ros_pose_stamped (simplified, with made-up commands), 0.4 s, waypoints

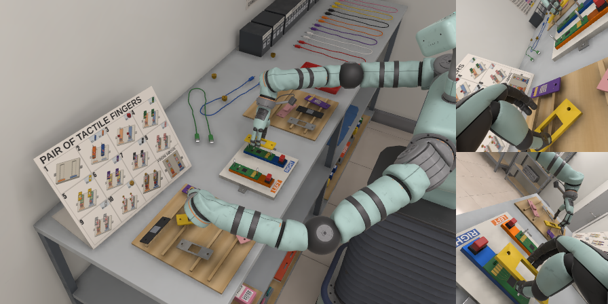R 553 136 929, -2 1 -100, -1 100 1, 29, tips 12 19 104, 17 60 105, 4 61 105. L 592 485 906, 21 -5 -98, -65 74 -17, 41, tips 13 -13 105, 18 -66 105, 4 -66 105. Base. Camera 137 1113 1847, 36 -64 -68, -87 -49 1
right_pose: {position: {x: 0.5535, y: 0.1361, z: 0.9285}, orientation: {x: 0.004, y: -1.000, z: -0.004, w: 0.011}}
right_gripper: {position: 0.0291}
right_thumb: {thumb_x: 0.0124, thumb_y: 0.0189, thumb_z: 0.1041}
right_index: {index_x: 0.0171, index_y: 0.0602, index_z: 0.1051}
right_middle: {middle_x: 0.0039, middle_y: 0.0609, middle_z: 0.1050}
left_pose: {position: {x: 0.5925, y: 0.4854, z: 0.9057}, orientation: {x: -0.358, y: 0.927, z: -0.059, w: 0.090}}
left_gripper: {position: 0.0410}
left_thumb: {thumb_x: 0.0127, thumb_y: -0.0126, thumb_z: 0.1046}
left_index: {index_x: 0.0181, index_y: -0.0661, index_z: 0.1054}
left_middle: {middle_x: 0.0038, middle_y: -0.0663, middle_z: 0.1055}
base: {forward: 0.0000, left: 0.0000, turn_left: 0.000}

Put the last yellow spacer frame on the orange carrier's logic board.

right_pose: {position: {x: 0.5530, y: 0.1377, z: 0.9209}, orientation: {x: 0.004, y: -1.000, z: -0.002, w: 0.006}}
right_gripper: {position: 0.0154}
right_thumb: {thumb_x: 0.0140, thumb_y: 0.0347, thumb_z: 0.1002}
right_index: {index_x: 0.0170, index_y: 0.0501, index_z: 0.1035}
right_middle: {middle_x: 0.0035, middle_y: 0.0559, middle_z: 0.1040}
left_pose: {position: {x: 0.5926, y: 0.4851, z: 0.8866}, orientation: {x: -0.361, y: 0.927, z: -0.055, w: 0.083}}
left_gripper: {position: 0.0413}
left_thumb: {thumb_x: 0.0126, thumb_y: -0.0129, thumb_z: 0.1046}
left_middle: {middle_x: 0.0038, middle_y: -0.0664, middle_z: 0.1054}
base: {forward: -0.0001, left: 0.0004, turn_left: 0.000}
